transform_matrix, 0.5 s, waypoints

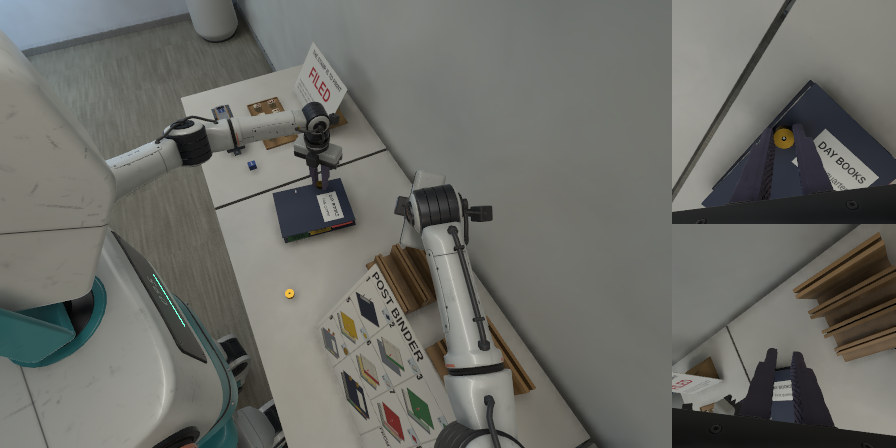R 606 -69 282, 42 35 -84, -69 -48 -54, 18. L 609 266 51, -1 0 -100, 44 -90 0, 22. Base. Camera 233 -268 887, 33 40 -86, 76 -65 -1
right matrix: 0.590 -0.692 0.415 0.606 -0.806 -0.479 0.347 -0.069 -0.042 -0.540 -0.841 0.282; gripper: 0.018
left matrix: 0.899 0.438 -0.005 0.609 0.438 -0.899 0.001 0.266 -0.004 -0.003 -1.000 0.051; gripper: 0.022
base: 0.000 0.000 0.000

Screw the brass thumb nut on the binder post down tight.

right matrix: 0.590 -0.692 0.415 0.606 -0.806 -0.479 0.348 -0.068 -0.042 -0.540 -0.841 0.282
left matrix: 1.000 -0.022 -0.006 0.609 -0.022 -1.000 -0.001 0.266 -0.006 0.001 -1.000 0.051; gripper: 0.034
